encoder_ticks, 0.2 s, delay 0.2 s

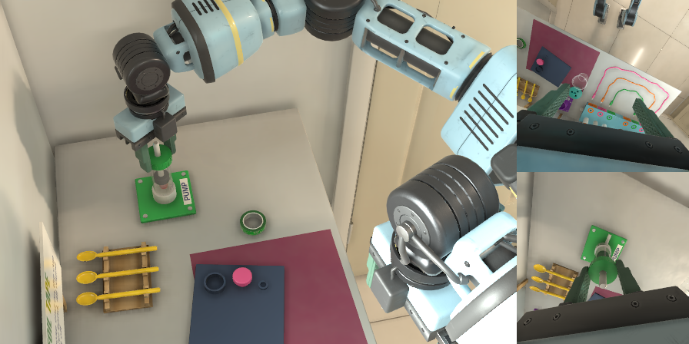R joints -35 118 56 67 106 -83 -111, 550 -553 120, 0 1 -100, -92 -38 0, 44. L joints 156 8 -87 81 124 -102 78, 432 -17 367, 0 0 -100, 0 100 0, 110. Torso joints 350. Base. Camera 724 257 1087, -25 -57 -78, -91 41 -1
1648,3392,2688,2816,3251,1105,783,44,3826,2138,1057,2973,3458,889,2936,110,350,0,0,2048

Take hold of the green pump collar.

1672,3402,2640,2816,3272,1122,1339,35,3826,2138,1057,2972,3458,889,2935,110,350,0,0,2048
